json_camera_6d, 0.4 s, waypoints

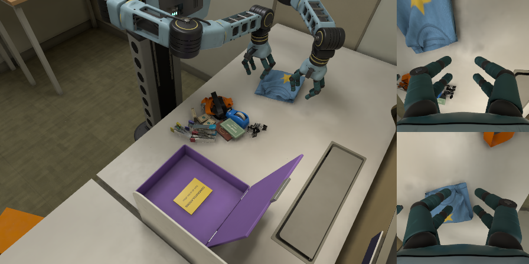R 234 -237 1107, 12 67 73, -78 -40 49, 40, tips 19 -28 131, 19 28 131, -19 28 131, -19 -28 131. L 385 -157 1040, -6 58 81, 78 53 -32, 40, tips 19 28 131, 19 -28 131, -19 -28 131, -19 28 131. Base. Camera 1563, 0 -64 -77
{"right": {"position": [0.234, -0.237, 1.107], "rotation": [-0.617, 0.626, -0.477, -0.779, -0.395, 0.487], "gripper": 0.040, "thumb": [0.019, -0.028, 0.131], "index": [0.019, 0.028, 0.131], "middle": [-0.019, 0.028, 0.131], "ring": [-0.019, -0.028, 0.131]}, "left": {"position": [0.385, -0.157, 1.040], "rotation": [0.619, -0.615, 0.489, 0.783, 0.533, -0.322], "gripper": 0.040, "thumb": [0.019, 0.028, 0.131], "index": [0.019, -0.028, 0.131], "middle": [-0.019, -0.028, 0.131], "ring": [-0.019, 0.028, 0.131]}, "base": [0.000, 0.000, 0.000]}

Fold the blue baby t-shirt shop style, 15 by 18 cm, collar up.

{"right": {"position": [0.235, -0.235, 1.111], "rotation": [-0.796, 0.559, -0.231, -0.587, -0.623, 0.516], "gripper": 0.023, "thumb": [0.019, -0.019, 0.129], "index": [0.019, 0.015, 0.128], "middle": [-0.019, 0.015, 0.128], "ring": [-0.019, -0.016, 0.128]}, "left": {"position": [0.394, -0.159, 1.047], "rotation": [0.815, -0.512, 0.272, 0.580, 0.705, -0.409], "gripper": 0.015, "thumb": [0.019, 0.016, 0.128], "index": [0.019, -0.009, 0.126], "middle": [-0.019, -0.011, 0.126], "ring": [-0.019, 0.011, 0.126]}, "base": [0.000, 0.000, 0.000]}
